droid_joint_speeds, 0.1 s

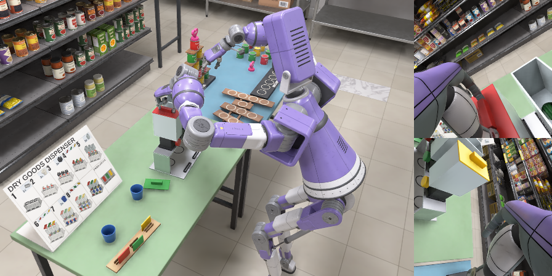R joints 149 60 -110 100 97 -52 -22, 587 -241 310, 31 -22 -92, 57 82 0, 38, tips 15 10 125, 15 83 126, 6 44 74, -10 40 66. L joints 132 45 -84 102 69 -85 63, 585 167 316, 0 0 -100, -99 -11 0, 33, tips 15 -12 124, 15 -75 125, 7 -45 63, -10 -43 56. Torso joints 389. Base. Camera -162 1286 1248, 34 -70 -63, -89 -46 3

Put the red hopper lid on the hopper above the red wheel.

[0.00, 0.01, 0.00, 0.01, 0.00, 0.00, 0.00, 0.60, 0.000, 0.000, 0.000, 0.000, 0.000, 0.000, 0.000, 0.000, 0.000, 0.000, 0.000, 0.000, 0.04, -0.01, 0.03, -0.03, 0.04, -0.05, -0.03, 0.62, 0.000, 0.020, 0.000, 0.001, -0.035, -0.001, 0.000, 0.000, 0.010, 0.000, 0.000, 0.000, 0.001, 0.000, 0.000, 0.00]
